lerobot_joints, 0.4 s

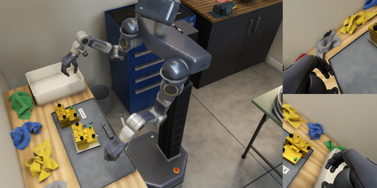R joints 82 44 -57 115 47 -93 3, 430 -367 237, 0 0 -100, 100 0 0, 29, tips 15 25 124, 24 69 125, 6 68 125, -10 40 66, -21 39 59. L joints -44 15 65 122 1 -94 -24, 425 254 163, 0 0 -100, -100 0 0, 28, tips 15 -25 124, 24 -68 125, 6 -68 125, -10 -40 66, -21 -39 59. Torso joints 645. Base. Camera 638 915 1272, -34 -62 -71, -88 48 0
{"right_j1.pos": 81.5, "right_j2.pos": 44.2, "right_j3.pos": -57.4, "right_j4.pos": 114.7, "right_j5.pos": 47.4, "right_j6.pos": -92.5, "right_j7.pos": 2.9, "right_grip.pos": 30, "right_thumb_x.pos": 15.0, "right_thumb_y.pos": 24.9, "right_thumb_z.pos": 124.2, "right_index_x.pos": 24.3, "right_index_y.pos": 68.8, "right_index_z.pos": 125.1, "right_middle_x.pos": 6.0, "right_middle_y.pos": 68.2, "right_middle_z.pos": 125.1, "right_ring_x.pos": -10.2, "right_ring_y.pos": 40.0, "right_ring_z.pos": 66.1, "right_little_x.pos": -21.3, "right_little_y.pos": 39.4, "right_little_z.pos": 59.4, "left_j1.pos": -43.7, "left_j2.pos": 15.0, "left_j3.pos": 64.9, "left_j4.pos": 122.0, "left_j5.pos": 1.2, "left_j6.pos": -94.2, "left_j7.pos": -24.2, "left_grip.pos": 29, "left_thumb_x.pos": 15.3, "left_thumb_y.pos": -25.3, "left_thumb_z.pos": 124.2, "left_index_x.pos": 23.7, "left_index_y.pos": -67.9, "left_index_z.pos": 125.1, "left_middle_x.pos": 5.9, "left_middle_y.pos": -68.2, "left_middle_z.pos": 124.8, "left_ring_x.pos": -9.7, "left_ring_y.pos": -40.3, "left_ring_z.pos": 65.8, "left_little_x.pos": -21.0, "left_little_y.pos": -39.5, "left_little_z.pos": 59.2, "t1.pos": 645.2, "forward.pos": 0.0, "left.pos": 0.0, "turn_left.pos": 0.0}

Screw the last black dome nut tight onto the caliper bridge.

{"done": true}
